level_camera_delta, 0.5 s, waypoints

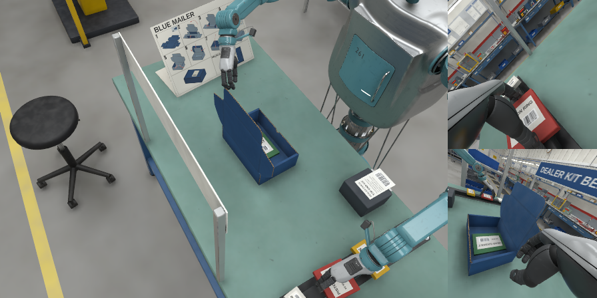R 38 953 944, 22 96 -16, -34 -8 -94, 26, tips 15 26 125, 21 67 125, 4 67 125. L 333 1084 275, -1 100 -1, 91 2 42, 96, tips 15 10 123, 21 -102 125, 4 -102 126. Base. Camera 1135, 0 83 56, 100 0 0

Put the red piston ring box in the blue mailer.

R500500500500500500499t500500500i500500500m500500500 L498471505500506501485t500478505i500514503m500509500 B500500500
